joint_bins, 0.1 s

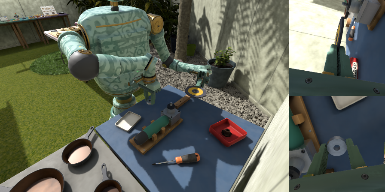R joints 97 13 -108 116 108 -87 33, 334 -12 107, 0 0 -100, -99 -11 0, 35. L joints 1 24 14 96 140 -91 33, 432 252 127, 42 -91 0, -1 0 -100, 3. Torso joints 348. Base. Camera 832 -388 585, -67 46 -58, 60 80 -5

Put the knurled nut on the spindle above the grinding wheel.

133 123 133 112 141 123 117 1 131 124 120 134 121 131 132 0 128 128 128 128
